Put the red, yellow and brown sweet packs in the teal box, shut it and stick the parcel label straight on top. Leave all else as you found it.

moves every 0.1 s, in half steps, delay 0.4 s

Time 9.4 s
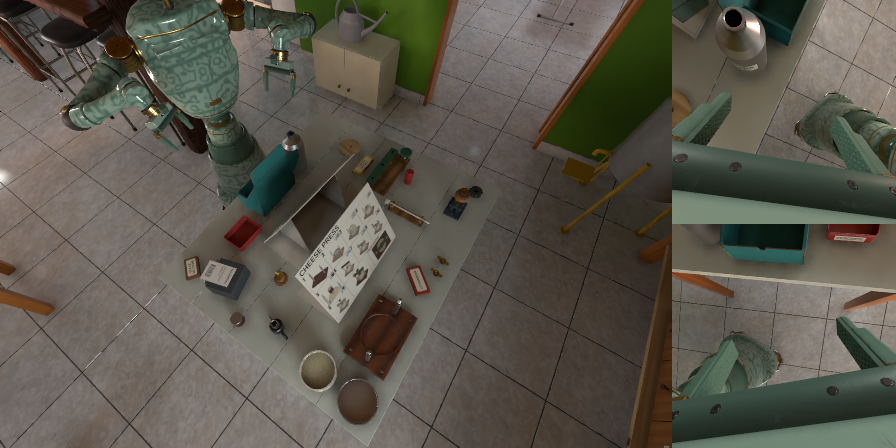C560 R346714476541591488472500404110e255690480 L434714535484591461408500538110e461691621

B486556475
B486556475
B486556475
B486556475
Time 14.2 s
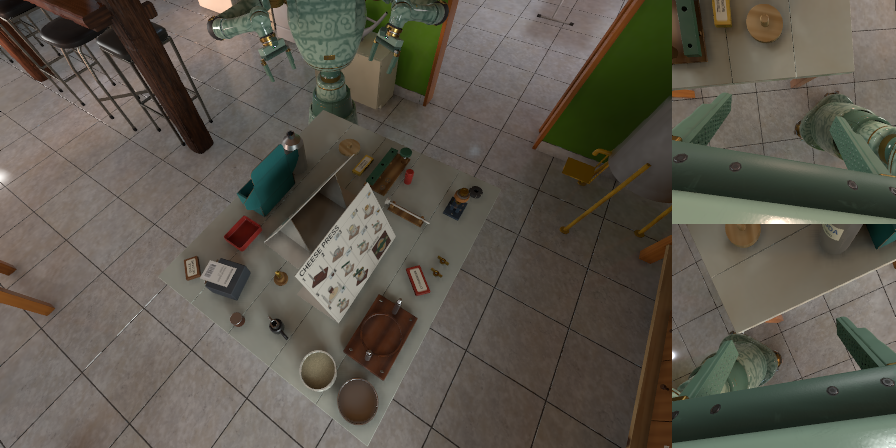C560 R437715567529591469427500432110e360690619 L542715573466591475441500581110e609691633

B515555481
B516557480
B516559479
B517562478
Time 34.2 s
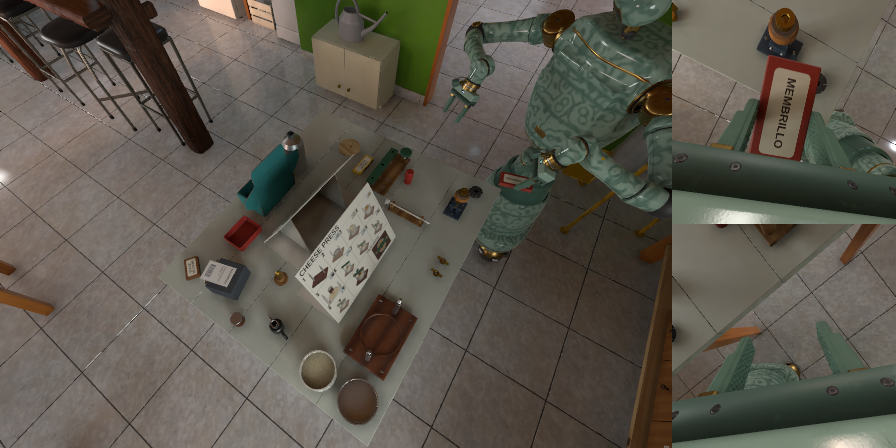C560 R618744526463591479451500587069e650702609 L654731425462591514535500594055e734699378

B530433547
B530434546
B529435545
B528437544
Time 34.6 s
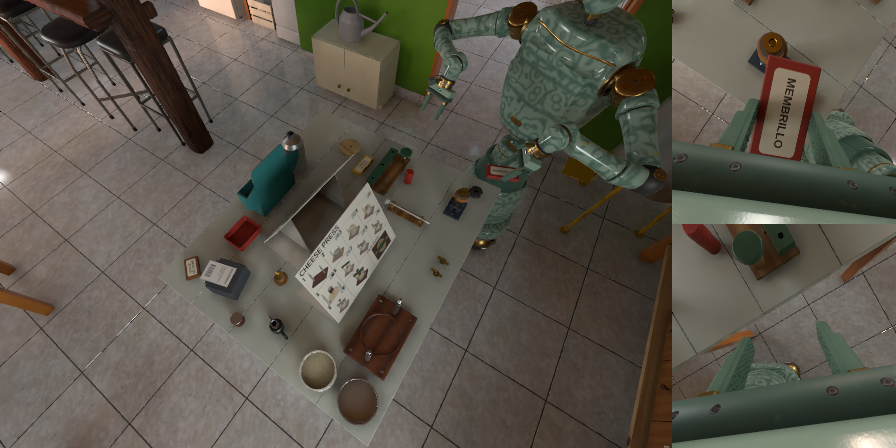C560 R592744531467591474438500578069e616702617 L644731437460591508520500598055e730699399

B527439543
B525443540
B523448536
B521451534
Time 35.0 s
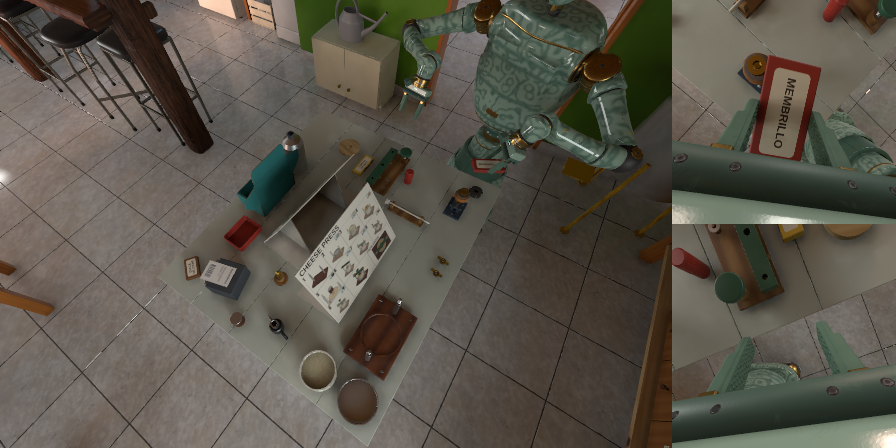C560 R569744532471591469428500569069e581702620 L633732445459591503507500600055e724699421

B519456531
B517461527
B514466523
B511472519
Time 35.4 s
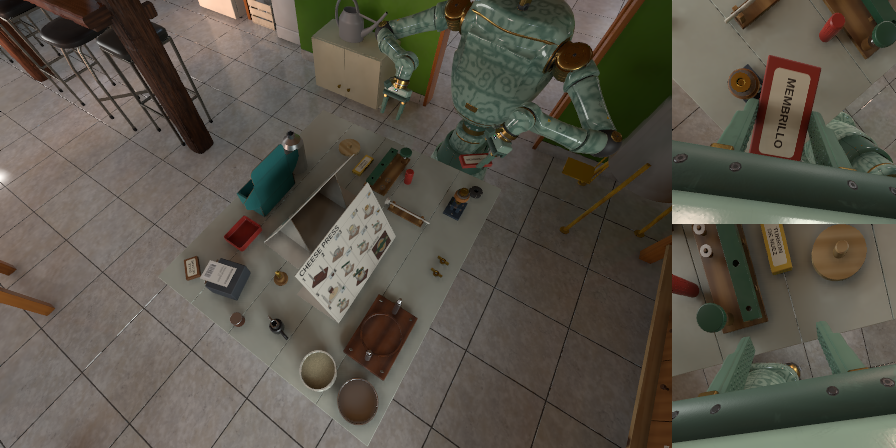C560 R551744530474591467421500561069e550702619 L624732451459591499496500600055e716699438

B508479515
L504498499500500500500 B506486510
B504492505
L502500500
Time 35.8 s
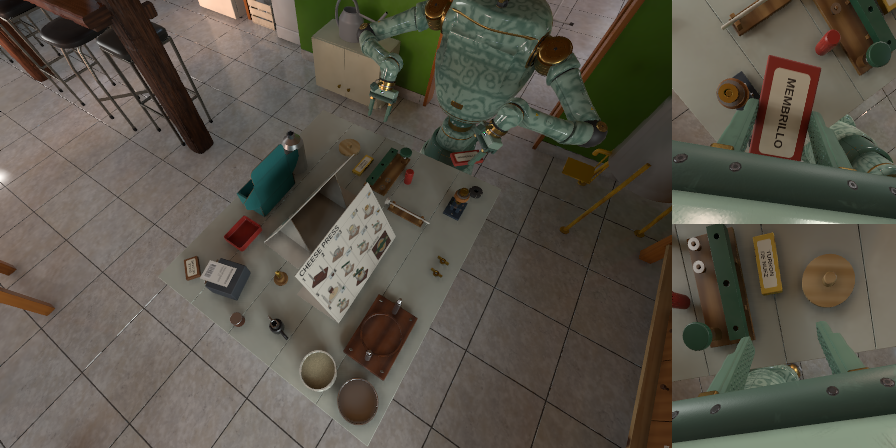C560 R536744528477591464416500554069e529702617 L616732455460591495487500599055e709699450

hold
L502498502
hold
hold
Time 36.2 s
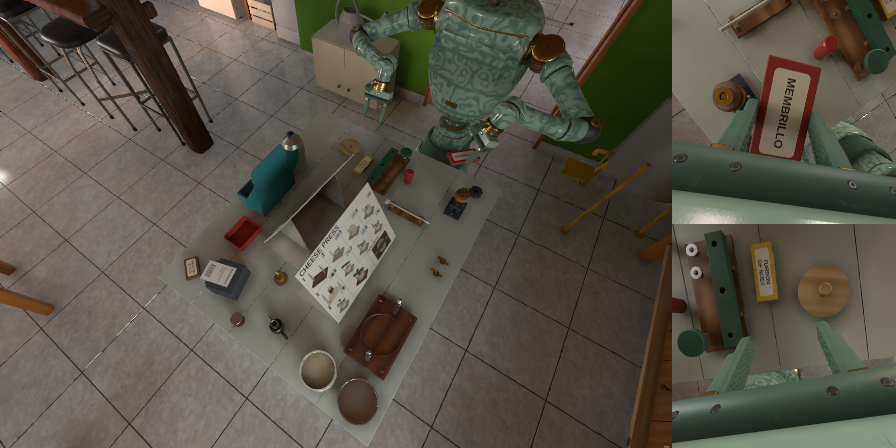C560 R532744527478591464415500552069e521702615 L613732456460591494485500599055e706699454

R496504488
R495508475500502500500
R490514453500504500500
R485522433502506500500
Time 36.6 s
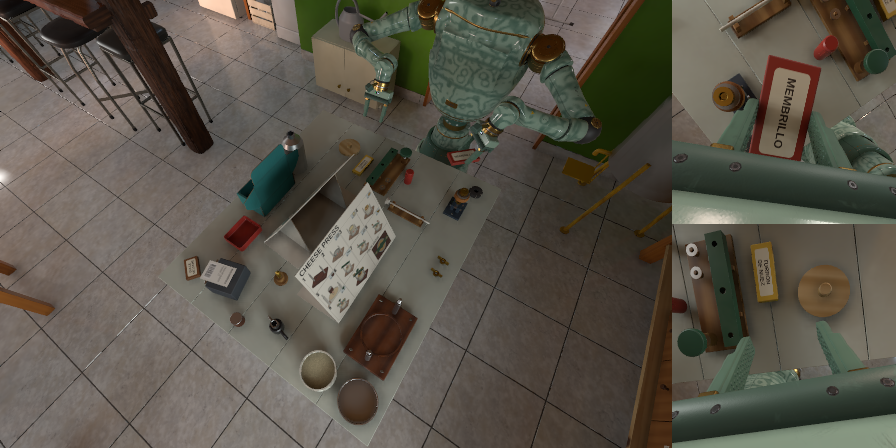C560 R532744527478591464415500552069e520702615 L614732456460591494485500599055e706699454

R481530418502508500500
R477534408500508500500
R478546414500508500500
R482556430500506500500
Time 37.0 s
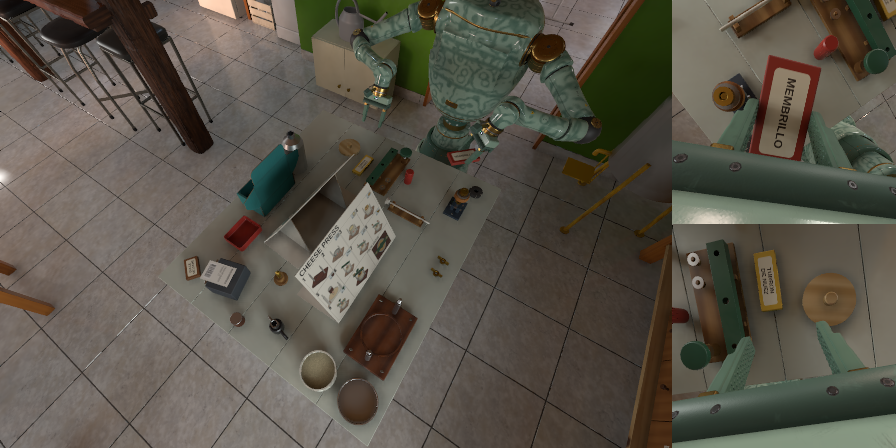C560 R530747519477591465416500554069e521704610 L614732456460591494485500599055e706699454

R487562451498504500500
R490562471
R494552487
R497534496
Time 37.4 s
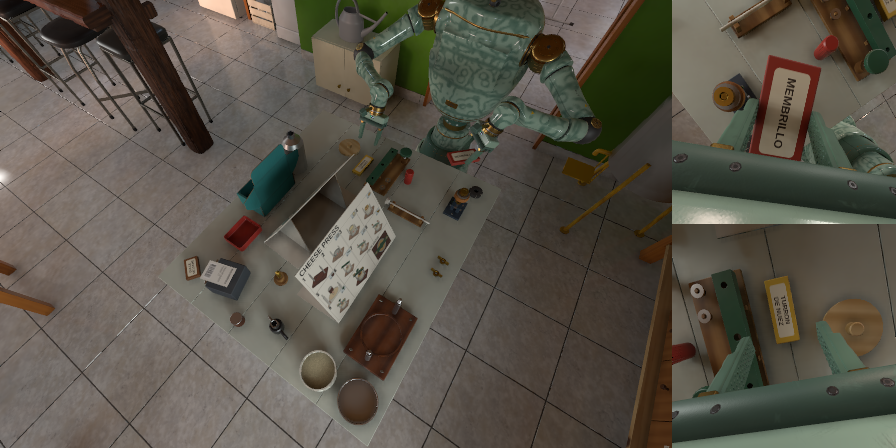C560 R525756501476592468419500558069e524710592 L614732456460591494485500599055e706699454

R500518500
hold
hold
hold
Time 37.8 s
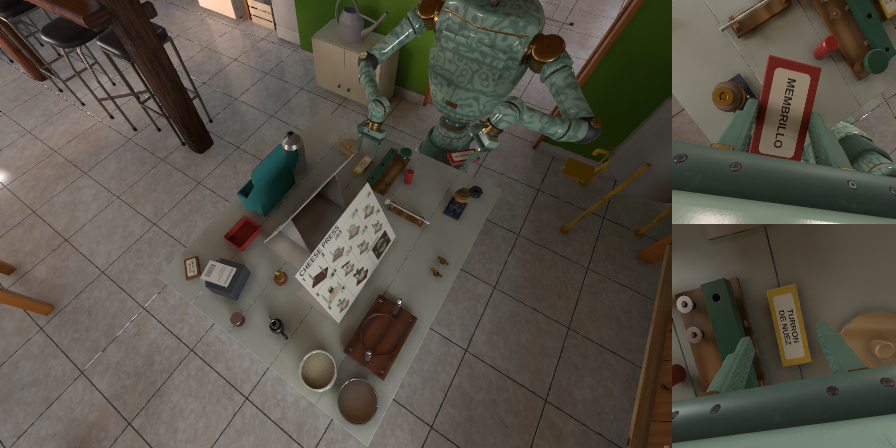C560 R523767495476592468420500559069e529716586 L614732456460591494485500599055e706699454

hold
R498514500500500500496
R496532501
R494544501
R494548499
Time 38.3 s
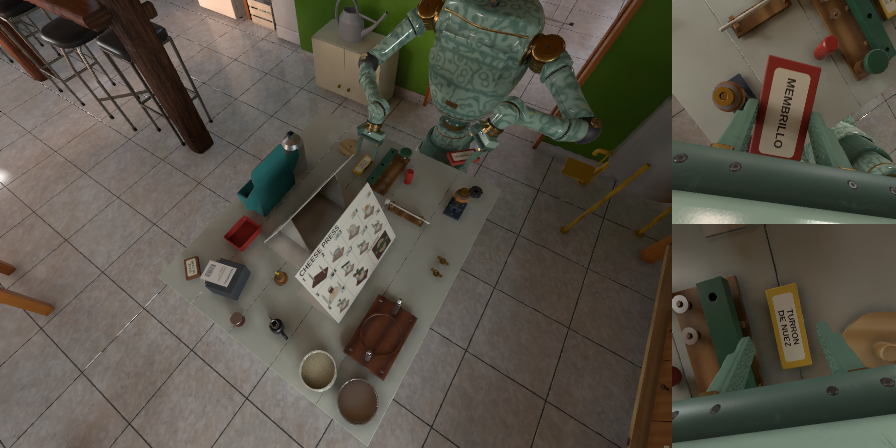C560 R523769495476591467419500559069e530717586 L614732456460591494485500599055e706699454

R495544497
R498538498
R498526498
R498518498
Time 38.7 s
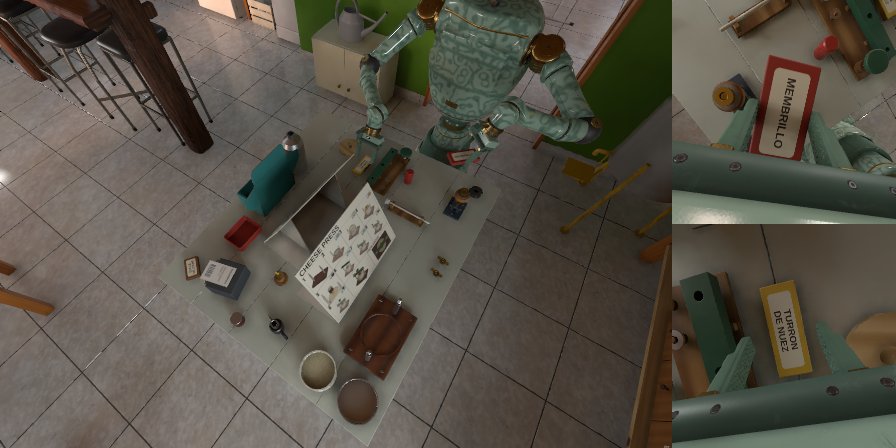C560 R522776495476591467420500559066e531719585 L614732456460591494485500599055e706699454

hold
hold
hold
R500500502500500500460
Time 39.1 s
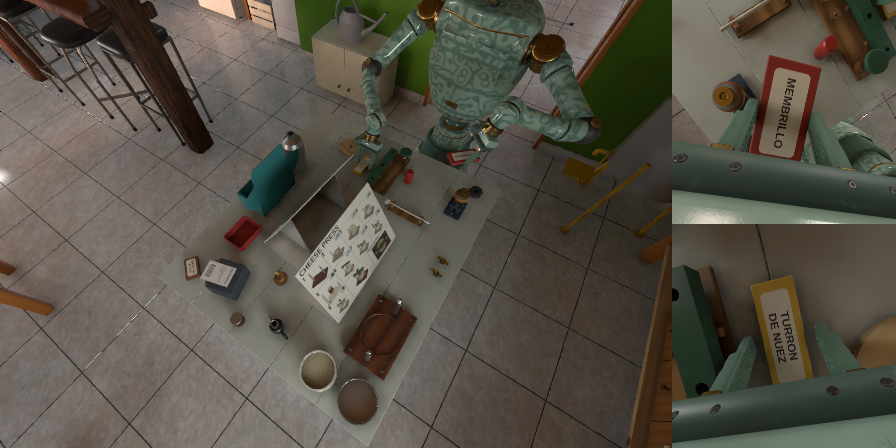C560 R521783494476591467420500559065e534722584 L614732456460591494485500599055e706699454

R500500500500500500460
R500500500500500500460
R500498500500500500490
R500498502500500500490
R500498502500500500490
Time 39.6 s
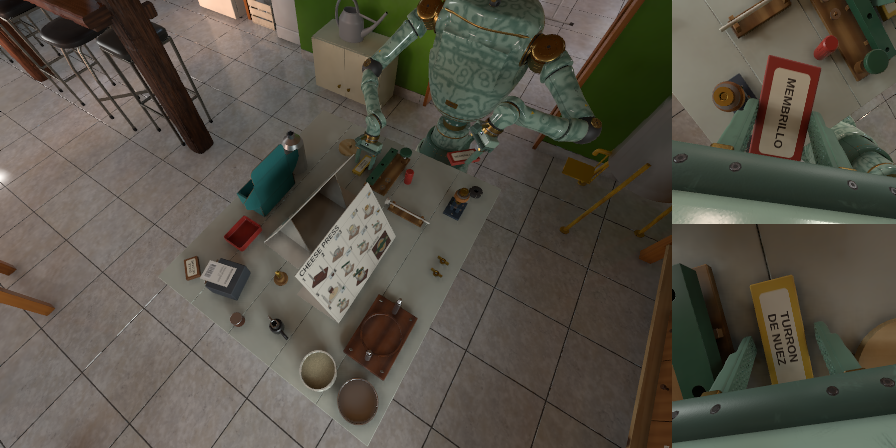C560 R521785494476591467419500559065e534722584 L614732456460591494485500599055e706699454

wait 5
R502498500
hold
hold
hold
R500484502 L500494502500504500500
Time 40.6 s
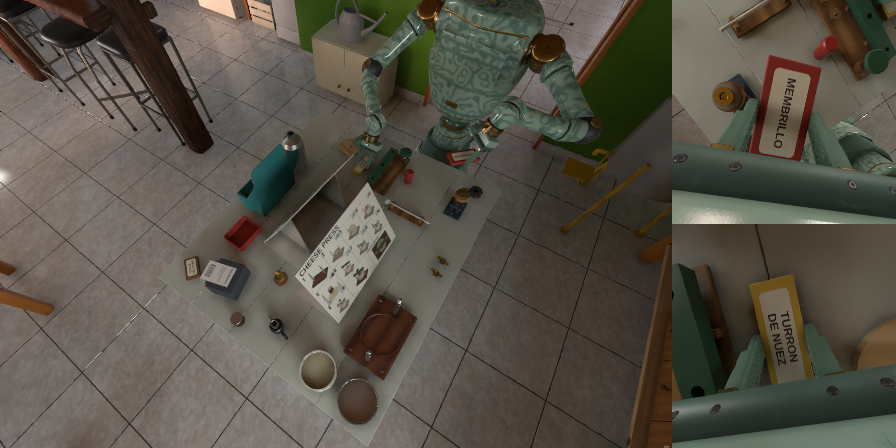C560 R521785494476591467419500559044e534722584 L614732456460591494485500599055e706699454

R500470502 L500488502500510500500
R501454504500496500500 L503482504500516500500
R503444508500492500500 L503476504500522500500
R508440517500484500500 L503468506500528500500
R511442523500476500500 L503464506500532500500
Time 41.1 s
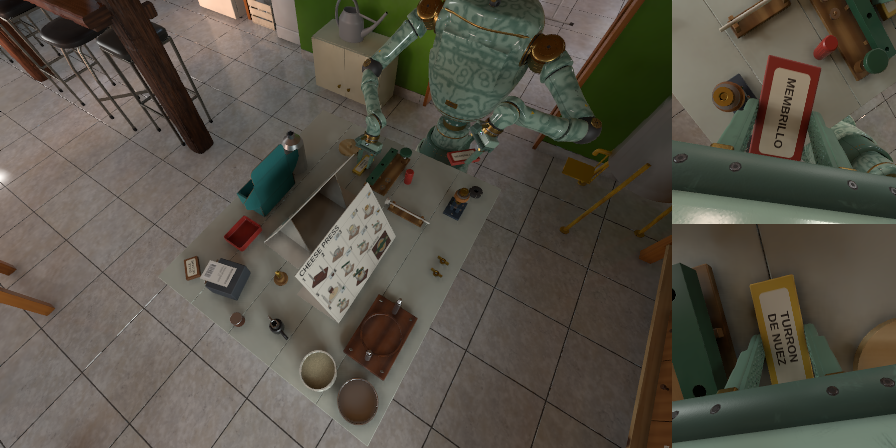C560 R521784494476591467419500559044e534722584 L614731456460591494486500599055e706699454

R512450531500468500500e471470540 L503462506498534500500
R515460534500464498500 L503462506500534500500
R517466538500462498500 L503468506500530500500
R517464538500460500500 L503472504500526500500
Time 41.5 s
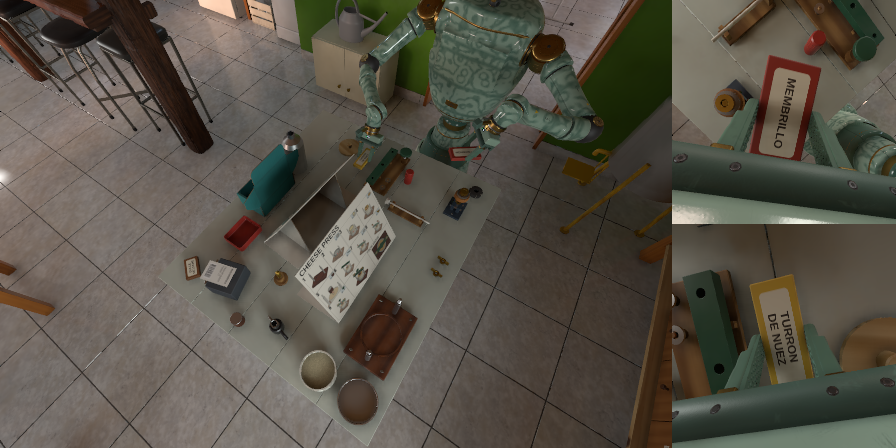C560 R522773496478591466416500554044e530718588 L614727457460591501502500600055e706697453

R517464538500460500500 L503478504500520500500
R517466538500462498500 L502486502500512500500
R517466538500462498500
R517464538500460500500 L500496502
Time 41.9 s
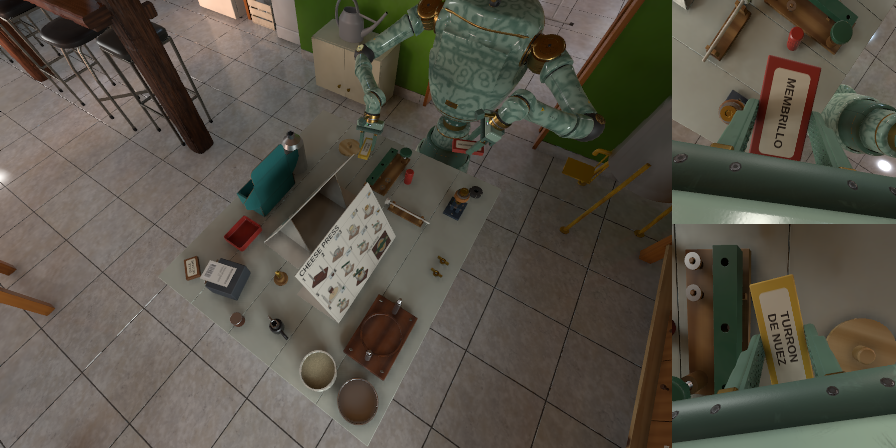C560 R525764503487591461405500531044e525713597 L614719458461591511526500597055e704694452

R518464540500460500500 L500498502
R518464540500462500500
R518466540500462498500
R518466540500462498500
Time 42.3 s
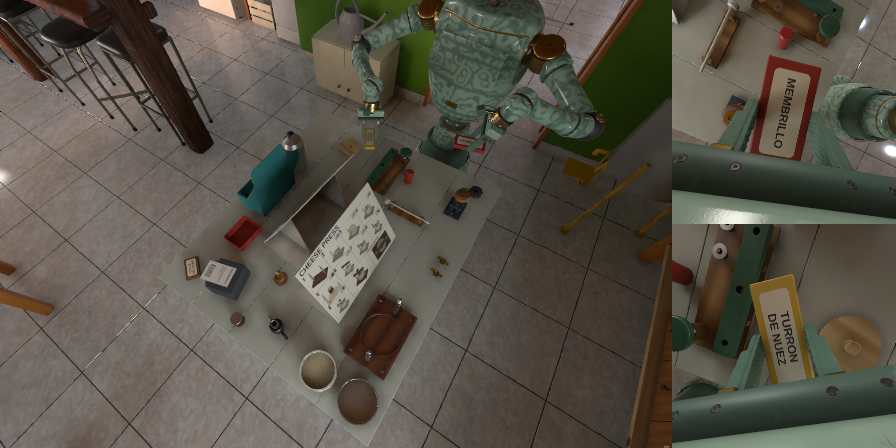C560 R529757511499591459400500503044e522708606 L615716458462591515536500593055e703693451

R515468536500464500500
R512472531500470500500
R509480523500478500500
R508488513500486500500
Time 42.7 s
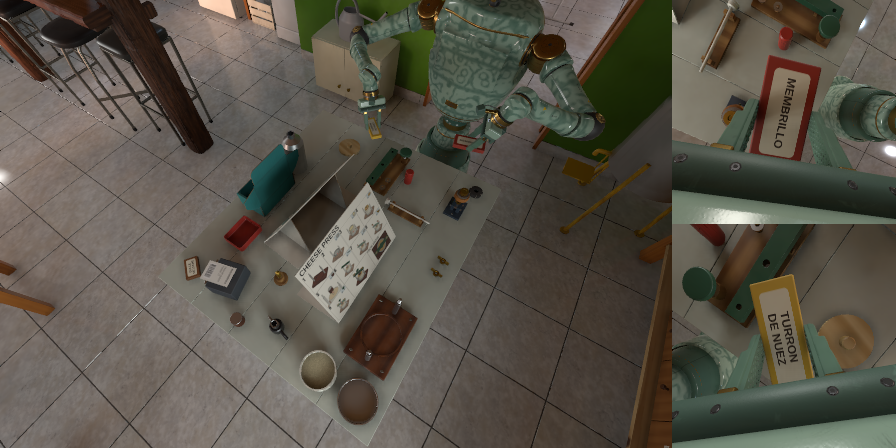C560 R533750518508591460402500478044e520702614 L615716458462591515536500593055e703693451

R503494508
hold
hold
hold
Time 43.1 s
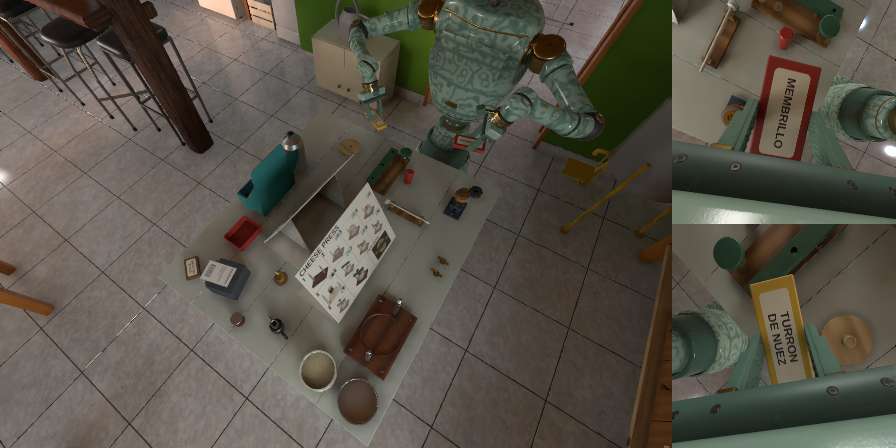C560 R536744526518591463411500455044e520699618 L615716458462591515536500593055e703693451

B500499501
B499497502
B499494503
B498491504
R500498502500498498500 B497488506
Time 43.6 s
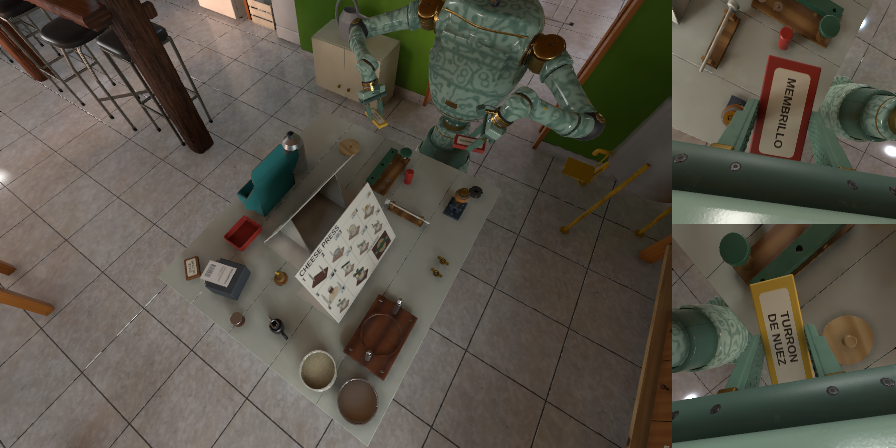C560 R536743527519591464412500452044e520698619 L615716458462591514536500593055e703693451

B497485508
R500498500500500500500 B496482510
B495478512
B495475513
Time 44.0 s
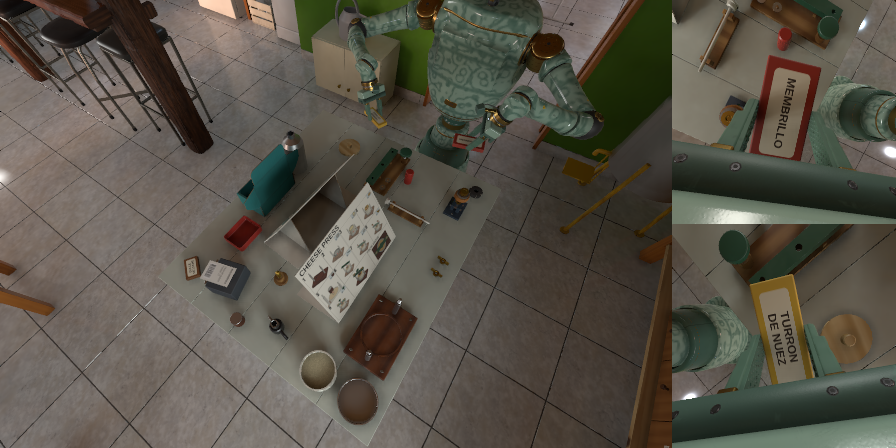C560 R535743528519591464413500452044e518698620 L614716460462591514535500594055e703693454

B494473514
B493470516
B493468518
B493465519
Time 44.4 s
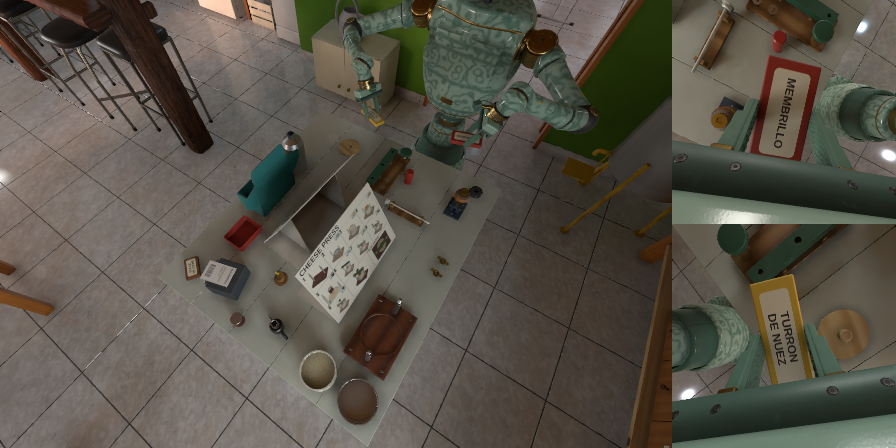C560 R533743530521591465414500449044e512698622 L613716464462591513533500595055e701693462

B492462520
B491460521
B491458522
B491455524
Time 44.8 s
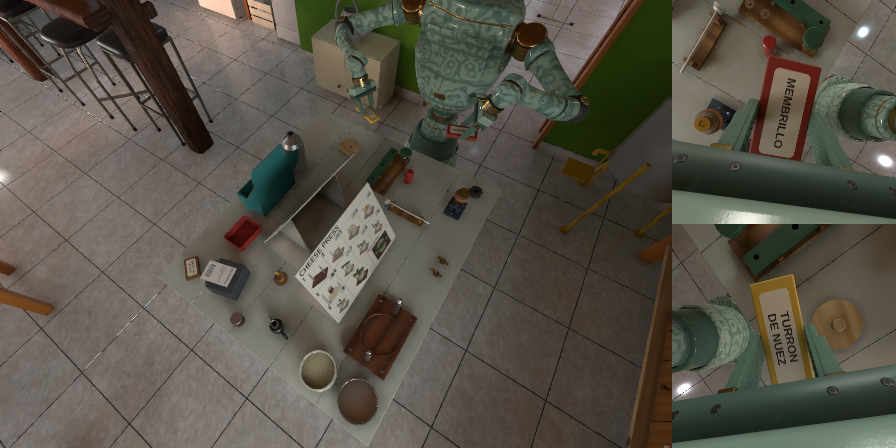C560 R526743535523591466417500445044e502698626 L610716474461591511528500596055e699693474

B491453525
R498500502 B490452526
B489451526
B489448528
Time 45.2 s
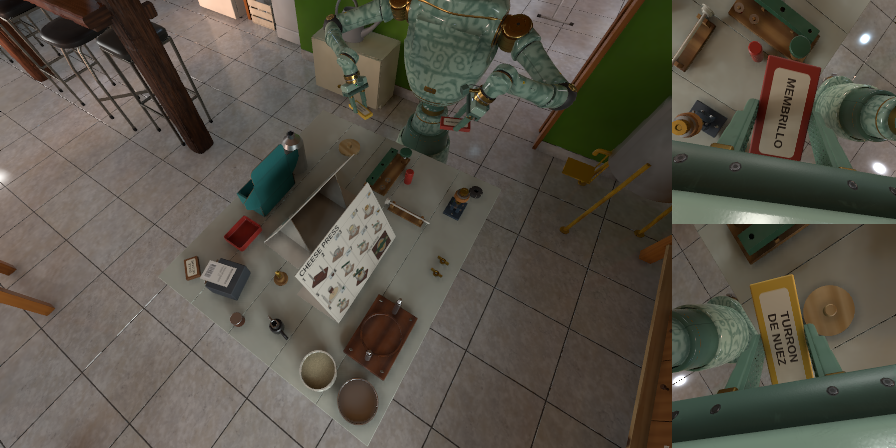C560 R520743541525591467420500440044e489698630 L607716484461591509522500597055e694693491

B489446529
B489446529
B489445529
B489444530
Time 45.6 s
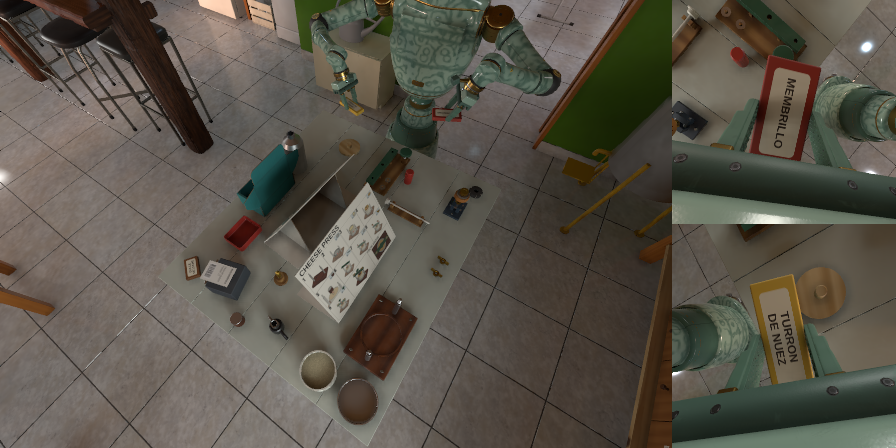C560 R508743548527591470425500434044e472698634 L600716499460591506514500599055e688693512

B489444530
B488443530
B488443530
B488442531
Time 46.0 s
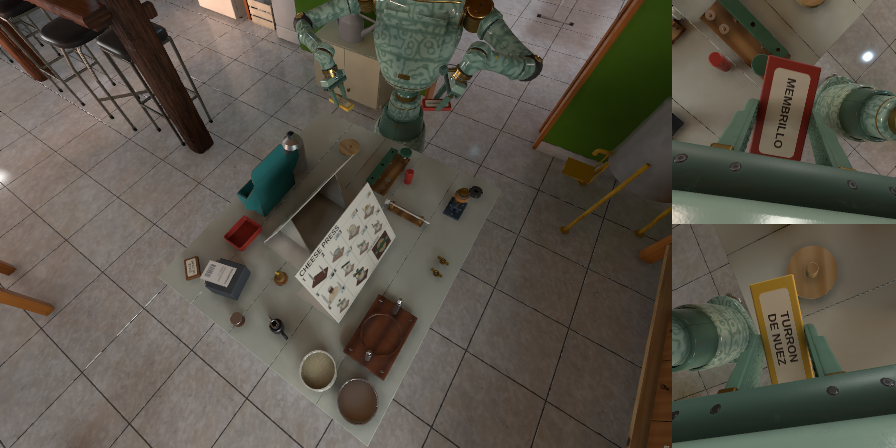C560 R496743555530591472431500427044e453698638 L592716513460591502505500600055e678693534

B488443531
B488442531
B489443530
B489443530
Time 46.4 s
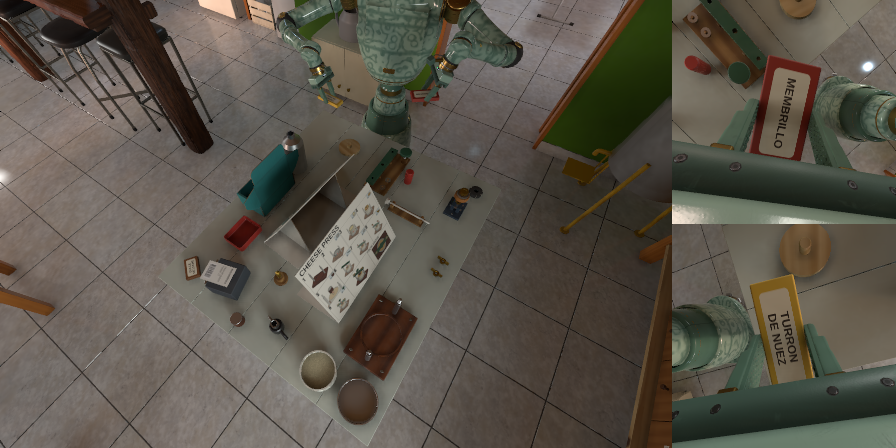C560 R483743561532591475438500421044e432698639 L582716528460591499496500600055e666693556

B489444530
B489445529
B489446528
B489447528
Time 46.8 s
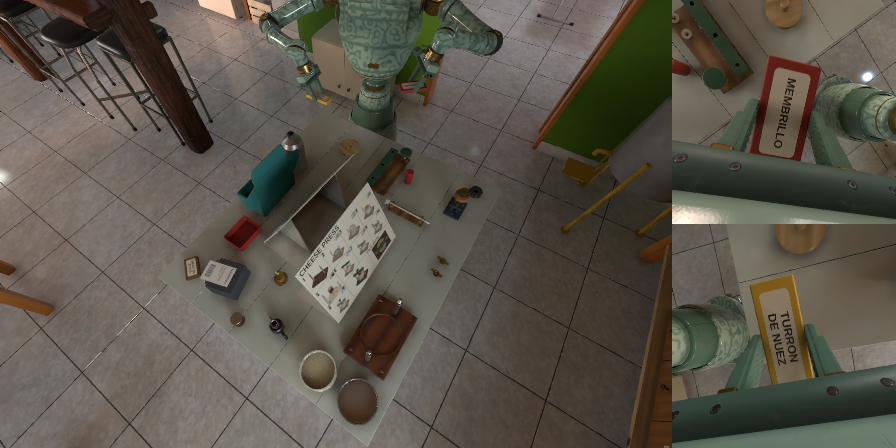C560 R470743565534591478446500416044e412698639 L571716542460591495487500599055e653693578

B489449527
B489450527
B490452526
B491454524
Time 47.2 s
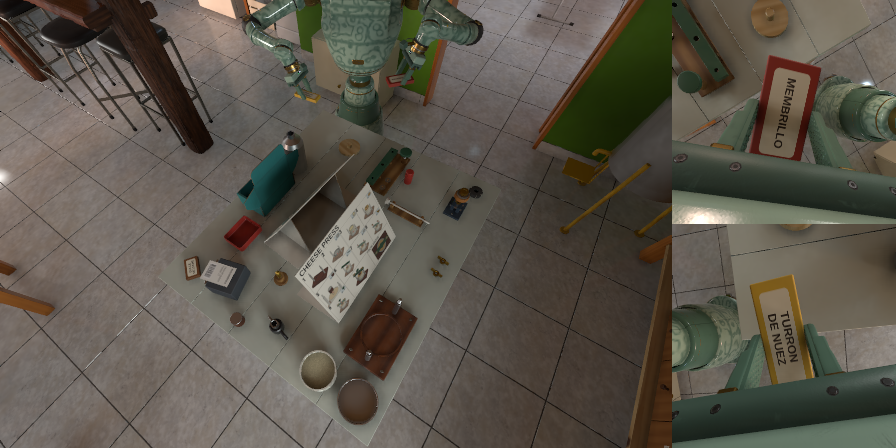C560 R456743569536591481453500412044e392698637 L559716554460591491479500598055e637693597

B491456523
L500498500500502500500 B491458523
L500498502 B491460522
B492462520
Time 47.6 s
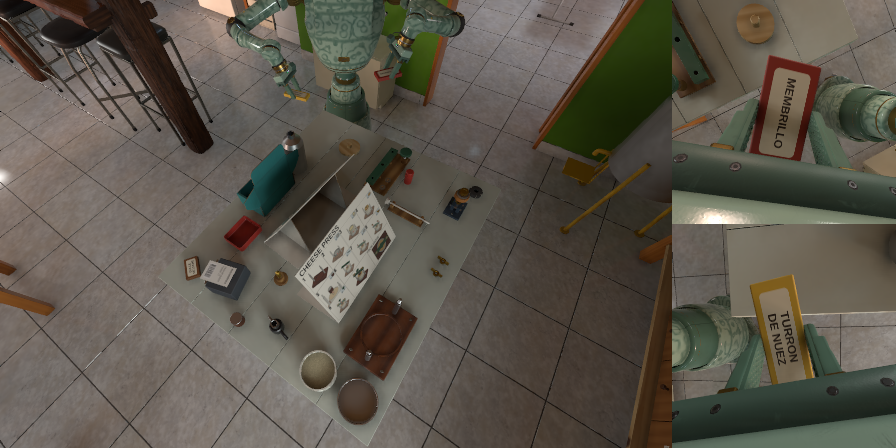C560 R445743571537591484460500409044e374698633 L549716564461591489472500596055e622693613

B493465518
B493468517
B494471516
B494473515
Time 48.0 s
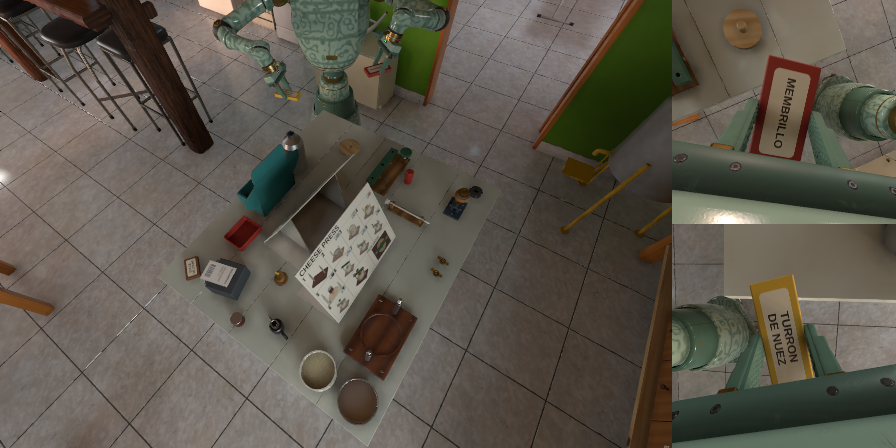C560 R433743572539591487467500406044e360698629 L537716573462591486465500594055e608693626

B494476513
B495479511
B496482509
B497485508
